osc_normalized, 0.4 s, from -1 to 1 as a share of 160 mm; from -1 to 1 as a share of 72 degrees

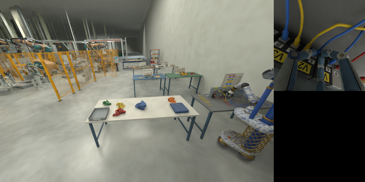R 595 -140 83, 30 -2 -95, -2 100 -3, 13, tips 0 -18 144, 11 9 143, -6 10 142. Base. Camera -1011 2052 1149, 90 -8 -43, -10 -99 -4

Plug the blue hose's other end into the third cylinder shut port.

[-0.389, -0.279, 0.170, 0.065, 0.030, -0.225, 0.63, 0.000, -0.017, 0.009, 0.038, 0.011, 0.018, -0.045, 0.002, 0.020, 0.000, 0.000, 0.000]
